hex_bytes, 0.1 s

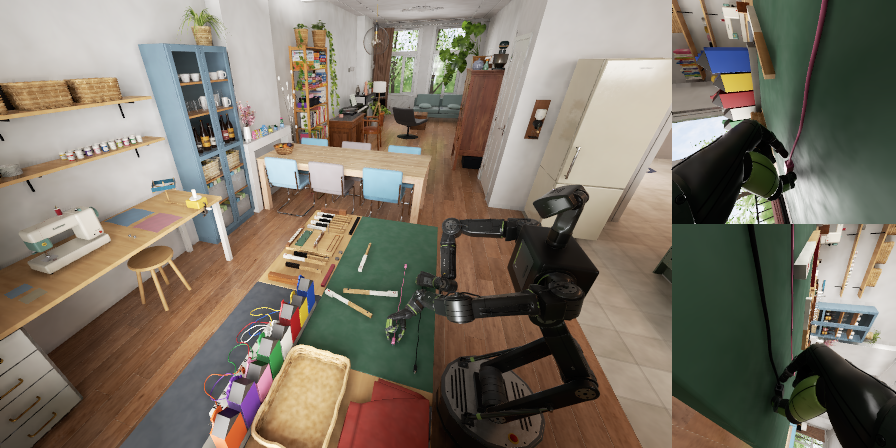R 466 1066 1176, 24 61 75, -95 -2 32, 11, tips 15 28 124, 15 65 125, 6 44 74, -10 40 66, -21 39 60. L 239 1065 814, -23 63 -74, 95 -1 -30, 12, tips 15 -28 124, 15 -66 125, 6 -43 75, -10 -41 66, -22 -39 59. Base. Camera 1077, -1 51 86, 100 2 0

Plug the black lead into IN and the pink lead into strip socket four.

800800800800800800E28800800800800800800800800800800800800800800800800800800800800800DFB800800800800800800800800800800800800800800800800800800
